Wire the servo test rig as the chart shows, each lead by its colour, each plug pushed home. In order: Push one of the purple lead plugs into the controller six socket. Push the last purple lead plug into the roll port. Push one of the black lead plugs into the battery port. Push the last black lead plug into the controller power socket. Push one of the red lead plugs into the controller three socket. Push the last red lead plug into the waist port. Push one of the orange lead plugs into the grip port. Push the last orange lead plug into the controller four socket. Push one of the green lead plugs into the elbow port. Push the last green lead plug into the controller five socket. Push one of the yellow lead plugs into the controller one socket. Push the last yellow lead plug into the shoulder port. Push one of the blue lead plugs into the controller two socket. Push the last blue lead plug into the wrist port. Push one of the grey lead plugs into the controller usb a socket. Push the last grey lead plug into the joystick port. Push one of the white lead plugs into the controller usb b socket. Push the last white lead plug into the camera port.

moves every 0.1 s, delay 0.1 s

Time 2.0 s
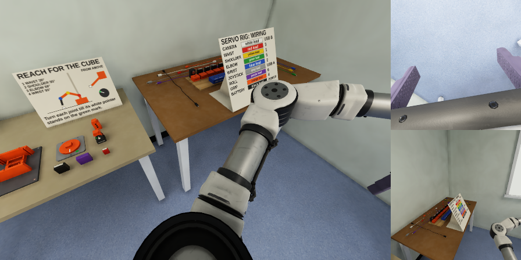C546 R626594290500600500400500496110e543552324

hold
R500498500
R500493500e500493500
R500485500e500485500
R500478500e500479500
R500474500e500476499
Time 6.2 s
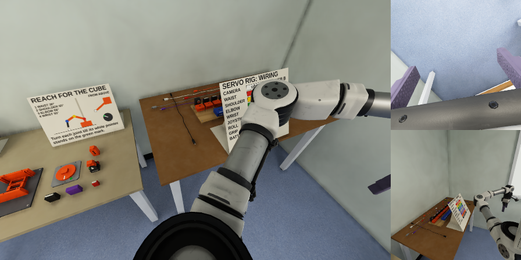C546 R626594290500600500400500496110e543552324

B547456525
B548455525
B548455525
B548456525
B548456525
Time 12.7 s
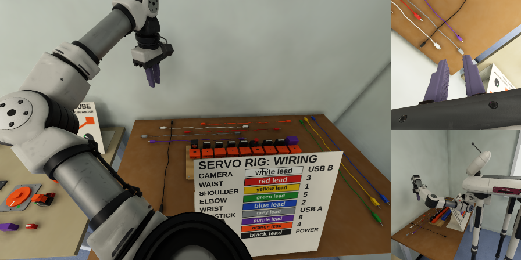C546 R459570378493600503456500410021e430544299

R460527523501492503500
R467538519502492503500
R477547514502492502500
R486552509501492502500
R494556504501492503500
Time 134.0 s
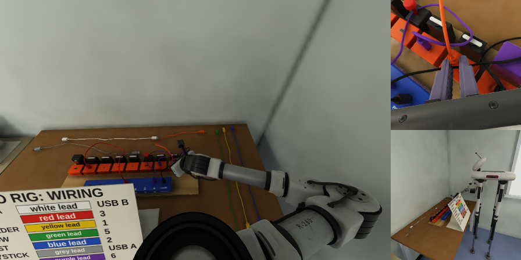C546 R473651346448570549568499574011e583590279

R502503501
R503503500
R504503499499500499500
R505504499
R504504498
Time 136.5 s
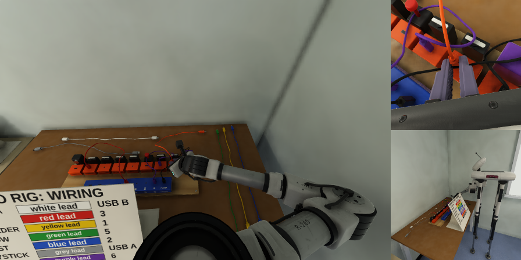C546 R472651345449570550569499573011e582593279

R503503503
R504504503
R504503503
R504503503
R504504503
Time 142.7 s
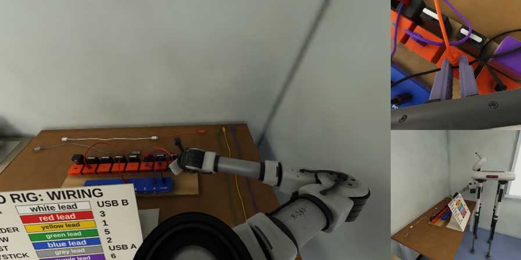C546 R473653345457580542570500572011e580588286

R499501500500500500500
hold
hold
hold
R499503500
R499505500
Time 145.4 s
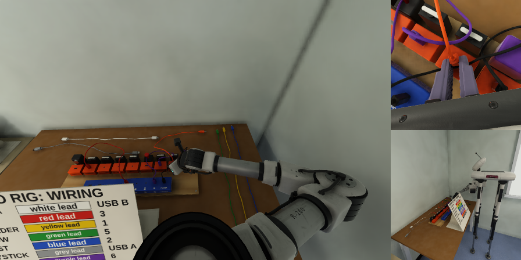C546 R473654345457580542569500572011e580588286

hold
R500500500
hold
hold
hold
hold
R500500500500500500515
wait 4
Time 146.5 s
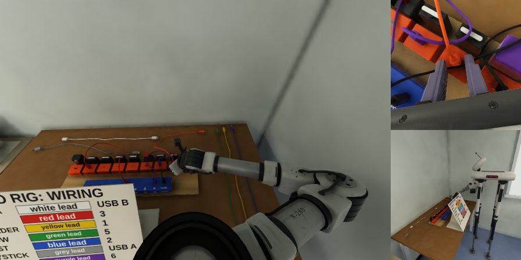C546 R473654345456580542569500572026e580588286

hold
R501498499499500499500
R504493496499499498500
R507485493498496495500
R510475491497491491500
R511466495497488488500
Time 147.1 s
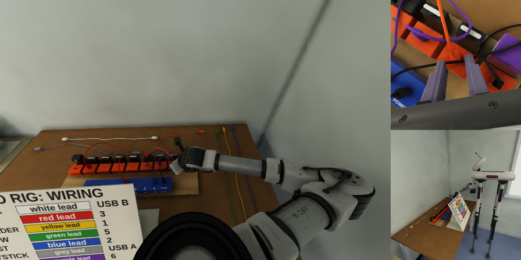C546 R475651343458582539567499574026e581582286

R511461506496488487500
R512465521496488487500
R515478537496487488500
R519491547496487488500
R521498551496488488500
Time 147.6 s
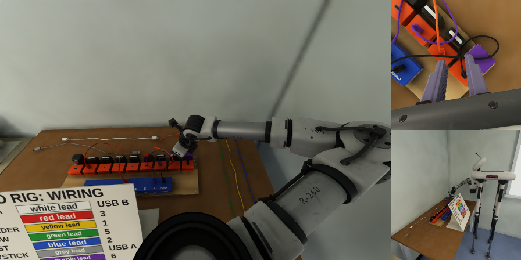C546 R482634351471592526548490587026e574554293

R522501551496488487500
R522503550496488487500
R522503550496488487500
R523504550497488487500
R522506550497488487500
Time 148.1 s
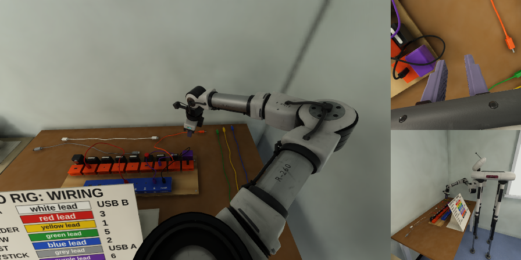C546 R493634378489599513524490596026e562554309

R522509549497488487500
R521515547497487487500
R520524543497487486500
R515531533497488486500
R509533519497488486500
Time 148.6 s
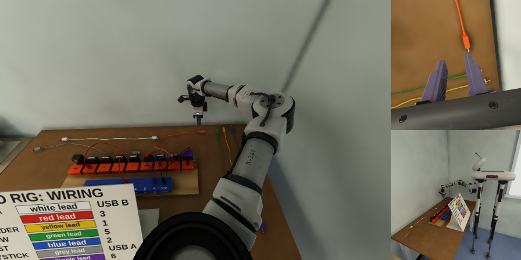C546 R504641404510599506499494600026e545561325

R504530508498489487500
R502522502499491490500
R501514500499494493500
R501506500
R500502500500499499500
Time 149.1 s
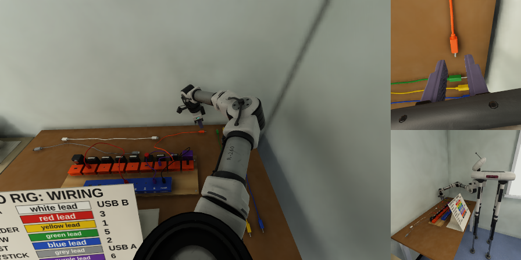C546 R507654409528596505481501598026e533568332

hold
hold
R501504500501500496500
R503509500502500492500
R503511500502500488500
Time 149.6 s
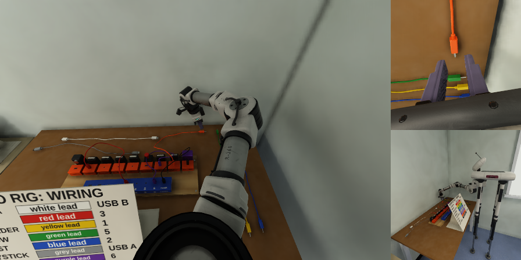C546 R507656409533594506480501598026e532569332

R503511499503500486500
R502511499503500485500
R502511500503500484500
R501511500503500484500
R501511500503499485500e480515506
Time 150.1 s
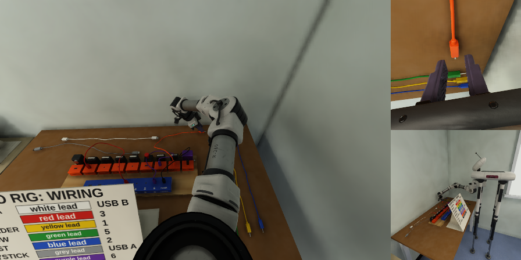C546 R509662409556582511480501598026e523571336

R501510500503499488500
R500510500502500491500
R500506500501500495500e493512502
R499503499500500498500e500509500
R501500500
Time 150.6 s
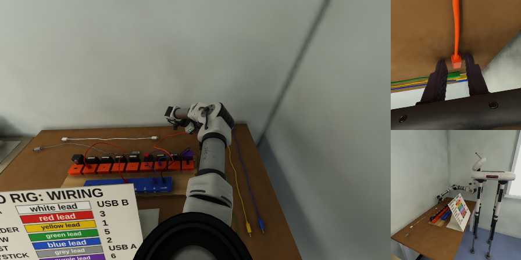C546 R509666408569571514480501598026e515578338

hold
hold
hold
R500499500500500500474
hold
hold
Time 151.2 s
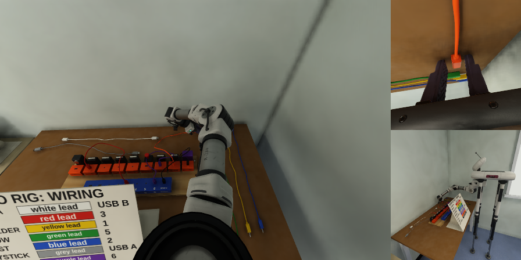C546 R509667409569571514480501598026e515580338

hold
hold
hold
hold
hold
R500496500500499501500
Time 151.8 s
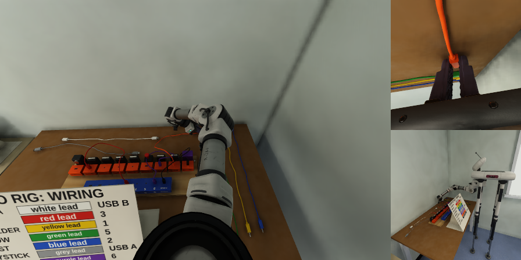C546 R509667409569571514480501598011e515580338

R500489500500498502500
R500478500499496506500
R499468500497493511500
R498460497496491514500
R495453493495491515500
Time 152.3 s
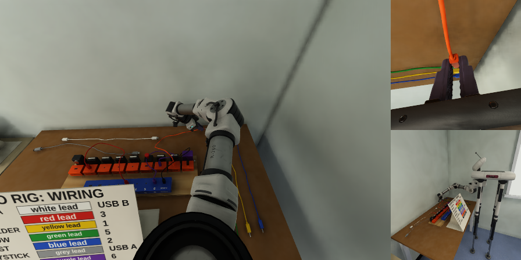C546 R509658408562577517473500596011e523571336

R488453487494491515500
R480457478494490515500
R473466470493490515500
R469476465493490514500
R466486461492490514500
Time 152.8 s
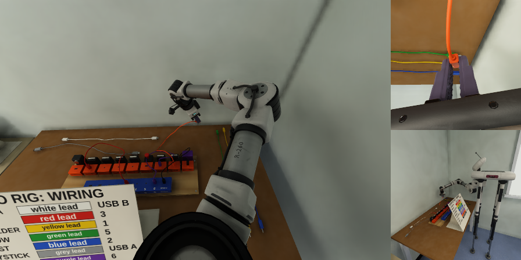C546 R501635399535592517456500590011e539554326

R464492460491490514500
R464495459491490514500
R464497458490490513500
R463498458490490513500
R463498459489490512500
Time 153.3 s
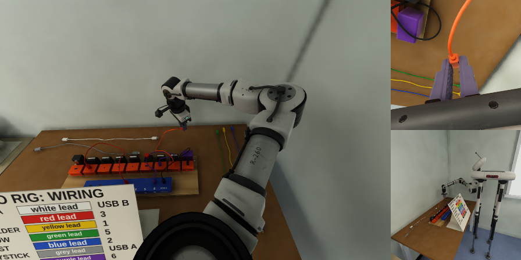C546 R482630378509599507440500580011e547553321

R463499459489490512500
R463499459488490512500
R464499458488490512500
R464499458488490511500
R464500459488490510500
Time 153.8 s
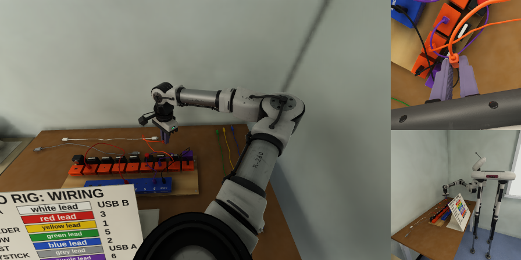C546 R463629355488598487426500567011e549560322

R463502459487490510500
R464504460487490510500
R465508460487490509500
R467516463486490508500
R472527468486490508500
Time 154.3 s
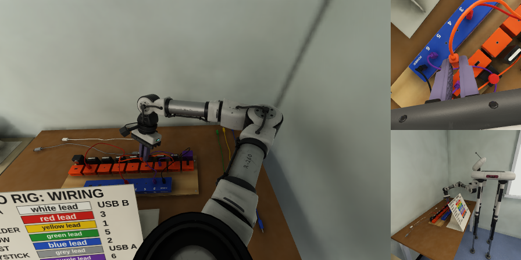C546 R444631333477589461415500552011e543573328

R480533477486491507500
R490534489486491507500
R497529496488492506500
R500522499493495503500
R500513500497497501500
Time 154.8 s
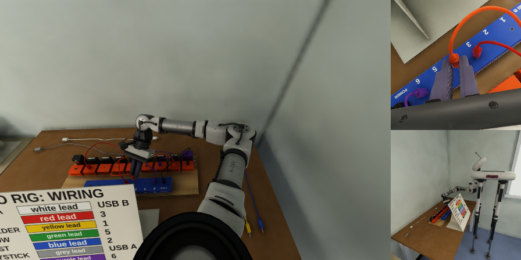C546 R435647323475573436407500537011e534594330

hold
hold
hold
R500501500
R501503499
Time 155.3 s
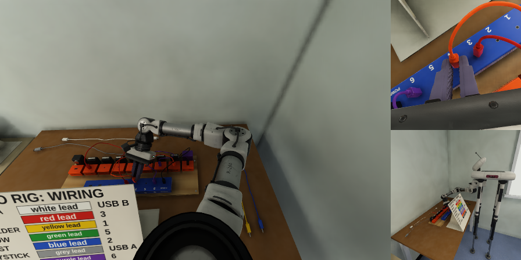C546 R435650323476571433406500534011e533596330

R501505499
R500505499
R500505500
R500506500
R500506501
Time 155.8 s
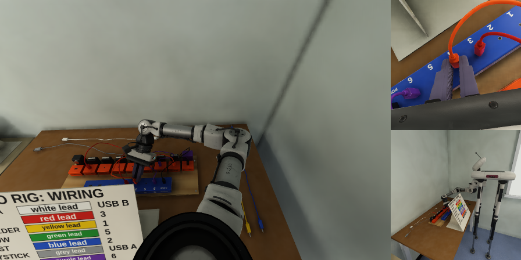C546 R435653323476570433406500534011e533597330

R500507501
R500507500
R500508500
R500509500
R500510501
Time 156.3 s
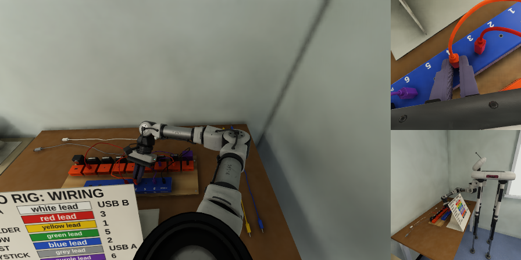C546 R435655323476570433406500534011e532599330

R500510500
R500500500500500500500
R500501500501500499500
hold
hold
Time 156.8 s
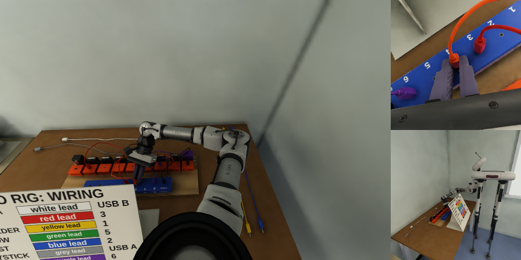C546 R435655322476570433406500534011e532599330

hold
hold
R500501500500500500514
R500501500501500500510
hold
hold
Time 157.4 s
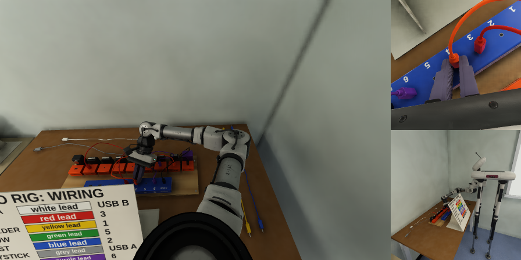C546 R435655323476571433406500534016e532599330

hold
R502496504
R503490509502499499500
R505481513505498498500
R506473516508497497500
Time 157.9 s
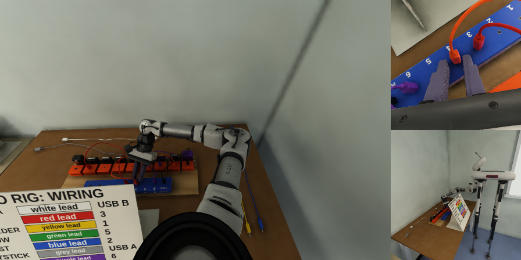C546 R436653325477572435406500533021e532598330

R509464516509497497500
R513458516509497497500
R524465520510496497500
R535479528510496497500
R541490533510497497500
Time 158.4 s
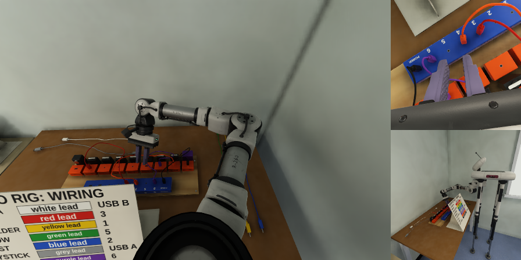C546 R445635335485584448404500527021e535582331

R543496534510497497500
R543498534510496497500
R543500534510496497500e516486490
R543501534510496497500
R543501534510496498500
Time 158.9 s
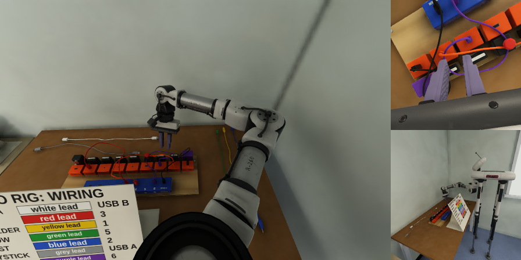C546 R468633354492593463402500521021e546574326

R543501535511497498500
R543502535511497498500
R543503534510496498500
R543503534510496498500
R544503534511497498500
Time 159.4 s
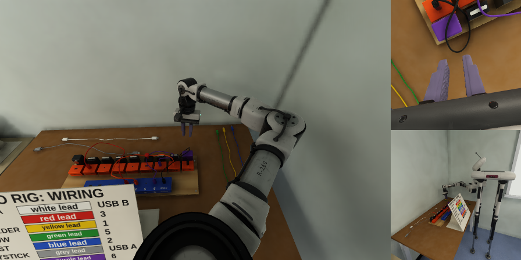C546 R491634373497598481401500514021e555571320

R544503534511497498500
R543504534511497498500
R543505534511496499500
R542507534511496499500
R542510533511497499500
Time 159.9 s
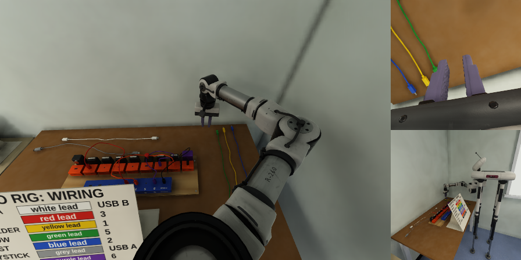C546 R514636391500600501400500507021e561571314

R539517531511497499500
R536524529511497499500
R525530521511496500500
R512532511511496500500
R504527503510497500500
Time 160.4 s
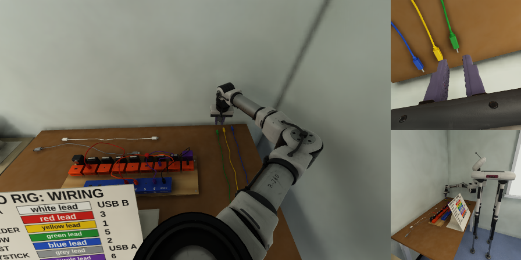C546 R532647405500598520400500501021e564578311

R500519500508498500500
R499511500505499500500
hold
hold
hold
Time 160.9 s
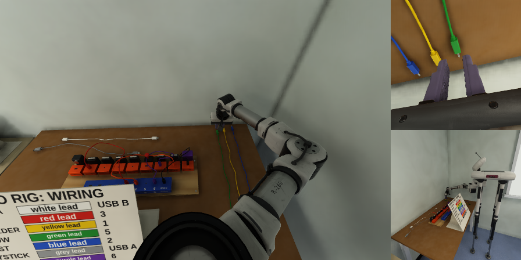C546 R532654406500596529400500498021e568583307

R500504502504499500500
R500509504508499500500
R500512504512499500500
R499512505514499500500
R500511504516499501500
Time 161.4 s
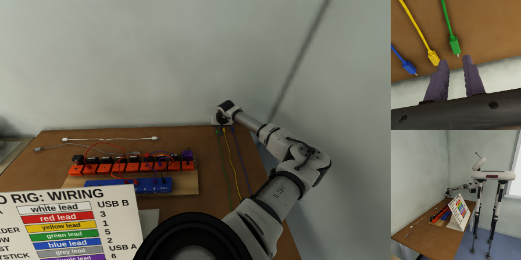C546 R532658407499591542400500497021e570586304

R500511503516499501500
R500512502516499501500
R499512501515499501500
R500512500513499500500
R500511500510499500500
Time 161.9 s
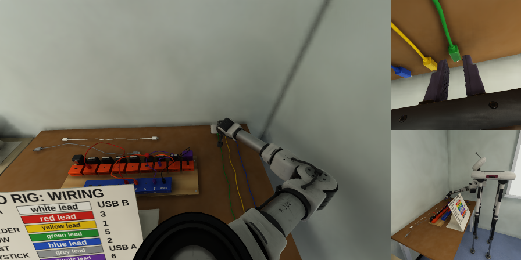C546 R532664409497576565400500495021e575596294

R500507500
R500502500502500500500
R500500500
hold
R501500500500500500479
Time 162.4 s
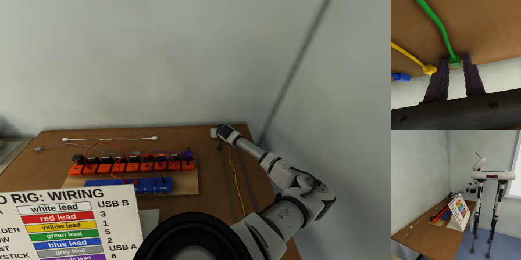C546 R532667409496571571400500494021e575603290

hold
R500500500
hold
hold
hold
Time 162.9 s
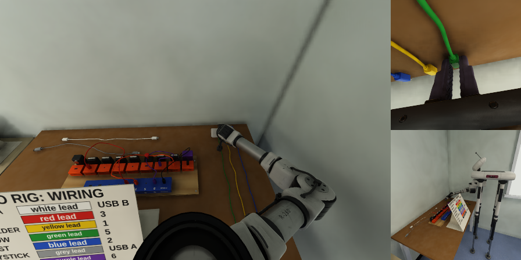C546 R532667409496571571400500494011e575603290

R500499500
R500492500498501500500
R500484500495501500500
R500474500489501500500
R499465499484502500500e497457521
R495458496482503500500e493455523
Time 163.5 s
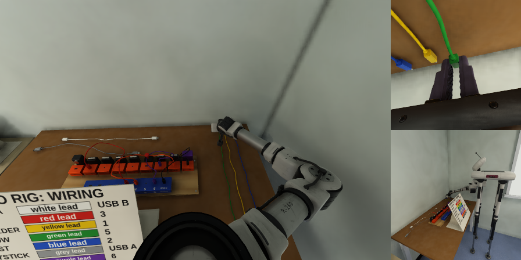C546 R532658409497578562400500496011e575594293

R490455492481504500500e490459522
R483457485481504500500
R477463479481504500500
R472472473482505501500
R468480470482506501500
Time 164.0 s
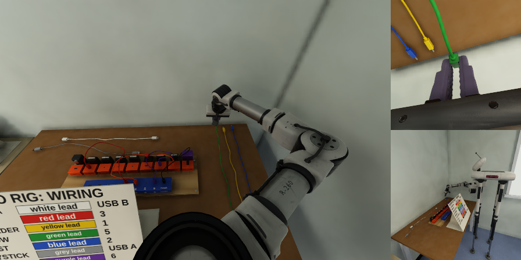C546 R524636401501594533400500504011e570573304

R466488467482507501500
R464493466482508502500
R464496466482508503500
R464497466483509503500
R464497466483510503500
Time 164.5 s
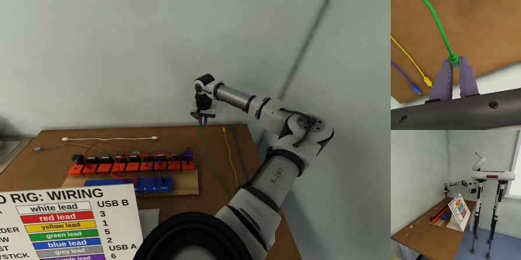C546 R506631383500600502402500517011e563566311

R463497466484510504500
R462498468485511505500
R460498470486512505500
R459498473486512505500
R458498475487513506500
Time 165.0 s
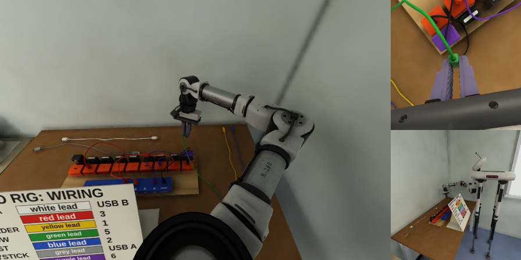C546 R485629366490596476407500537011e557568317

R457498477489514506500
R455498479490514506500
R454499483490515507500
R453499485491515507500
R453499487493516507500
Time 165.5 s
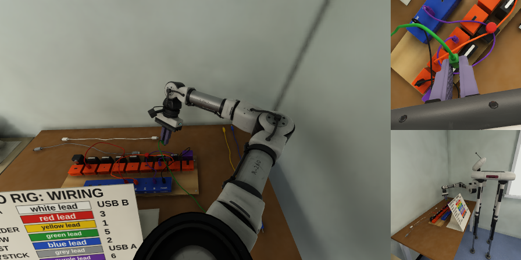C546 R461629355471588462420500560011e551574323

R452500488494516506500
R452500490494517506500
R452500490495517506500
R452501491496518506500
R452503491497518506500
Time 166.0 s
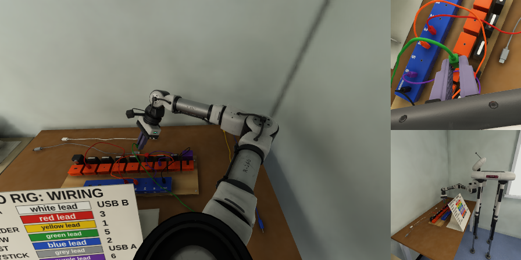C546 R435629348451580464442501582011e545580327

R453507491498518506500
R455512491499518505500e487498507
R460521492499518504500e486499507
R467530494500519504500e487500506
R480535496500519504500
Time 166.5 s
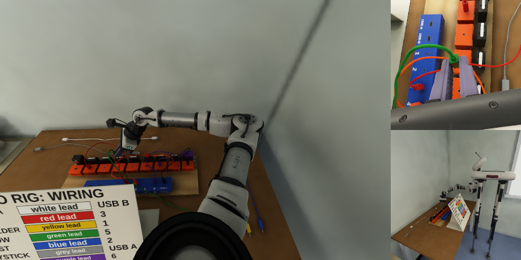C546 R412636344435573480472501596011e537582331

R492533499500518503500
R499525500501513502500
R501516500501507501500
R501508500500503500500
R501503501
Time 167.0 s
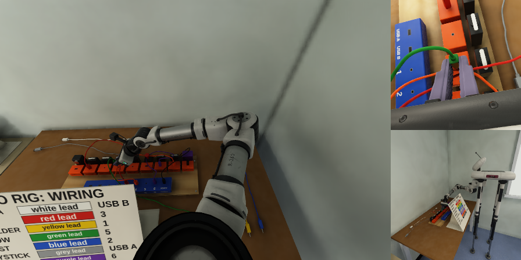C546 R408650343429571496495500600011e535581332

hold
hold
hold
hold
hold
